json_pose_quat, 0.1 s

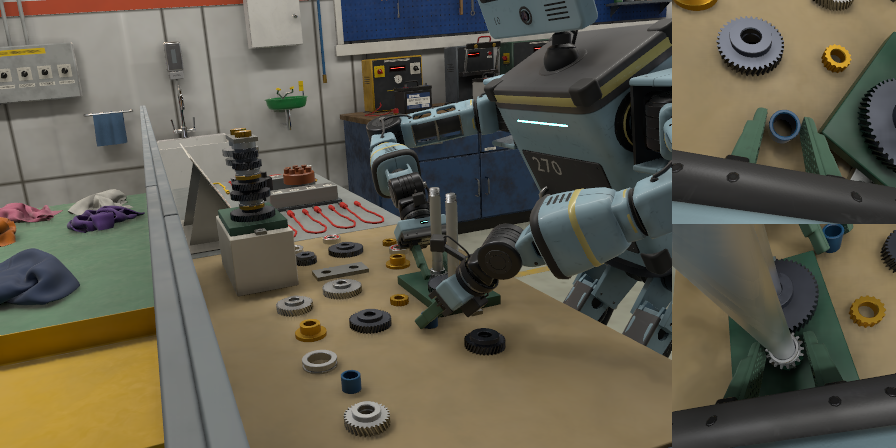R 437 23 39, 2 71 -70, 100 -3 1, 42. L 534 179 18, 35 -61 -71, -86 -50 0, 37. Base. Camera 969 1089 475, -28 -92 -26, -95 31 -8
{"right": {"position": [0.437, 0.023, 0.039], "rotation": [0.266, -0.661, -0.644, -0.278], "gripper": 0.042}, "left": {"position": [0.534, 0.179, 0.018], "rotation": [0.192, 0.801, -0.461, 0.332], "gripper": 0.037}, "base": [0.000, 0.000, 0.000]}

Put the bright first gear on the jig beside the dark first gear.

{"right": {"position": [0.438, 0.024, 0.038], "gripper": 0.056}, "left": {"position": [0.535, 0.179, 0.018], "rotation": [0.193, 0.800, -0.461, 0.331], "gripper": 0.017}}
